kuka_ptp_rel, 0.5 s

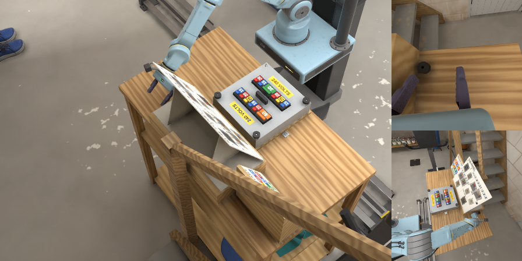R joints 13 44 14 91 27 -8 141, 777 -33 54, 79 2 -61, 9 -99 9, 72. Torso joints 452. Base. Camera 1253 1090 1613, -27 -47 -84, -81 59 -6

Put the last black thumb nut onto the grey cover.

PTP_REL {A1 2.37, A2 2.52, A3 4.15, A4 -1.59, A5 -0.85, A6 -5.02, A7 0.82}
